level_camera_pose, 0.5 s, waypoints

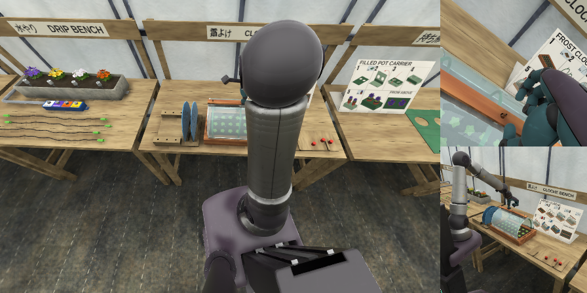R 107 541 587, -1 100 2, 4 -2 100, 22, tips 16 21 107, 17 73 108, 6 43 74, -10 40 66, -21 39 59. Base. Camera 787, 0 86 51, 100 0 0
R527635397499600502504498600022t500500500i500500500m500500500r500500500l500500500 B500500500

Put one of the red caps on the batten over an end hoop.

R527633397499600502504498600027t501495508i500508510m499501511
